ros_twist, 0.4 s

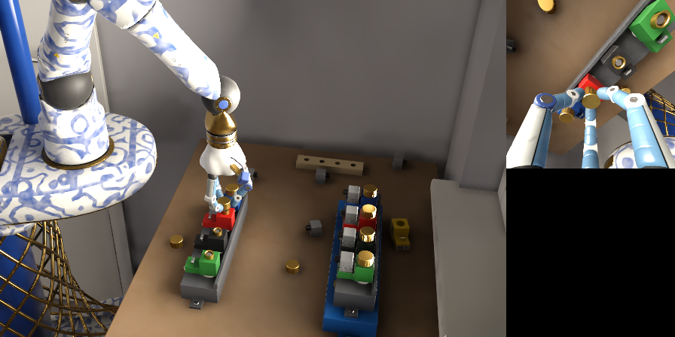R 372 -175 936, 0 0 -100, -99 14 0, 23, tips 0 -19 146, 17 10 146, -17 10 146. Base. Camera 301 -1218 1758, 10 81 -58, 99 -13 0

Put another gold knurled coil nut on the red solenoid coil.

twist: {linear: {x: 0.005, y: 0.004, z: -0.014}, angular: {x: 0.02, y: -0.01, z: 0.01}}
gripper: {position: 0.008}
thumb: {thumb_x: 0.000, thumb_y: 0.000, thumb_z: 0.000}
index: {index_x: 0.000, index_y: 0.000, index_z: 0.000}
middle: {middle_x: 0.000, middle_y: 0.000, middle_z: 0.000}
cmd_vel: {linear: {x: 0.000, y: 0.000}, angular: {z: 0.000}}
